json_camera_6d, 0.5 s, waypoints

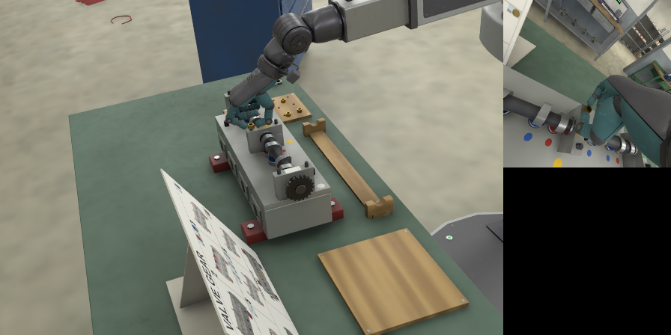R 1 -86 1412, 13 82 56, -99 16 -1, 3, tips 18 32 104, 18 64 104, 6 35 83, -8 29 74, -18 31 64. Base. Camera 850, -12 -83 -55
{"arm": {"position": [0.001, -0.086, 1.412], "rotation": [0.100, 0.556, -0.825, -0.987, 0.161, -0.011], "gripper": 0.003, "thumb": [0.018, 0.032, 0.104], "index": [0.018, 0.064, 0.104], "middle": [0.006, 0.035, 0.083], "ring": [-0.008, 0.029, 0.074], "little": [-0.018, 0.031, 0.064]}, "base": [0.000, 0.000, 0.000]}

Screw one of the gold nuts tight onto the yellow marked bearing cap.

{"arm": {"position": [-0.002, -0.086, 1.412], "rotation": [0.924, 0.116, -0.364, -0.364, 0.552, -0.750], "gripper": 0.003, "thumb": [0.018, 0.032, 0.104], "index": [0.018, 0.064, 0.104], "middle": [0.006, 0.036, 0.086], "ring": [-0.009, 0.031, 0.077], "little": [-0.018, 0.033, 0.071]}, "base": [0.000, 0.000, 0.000]}
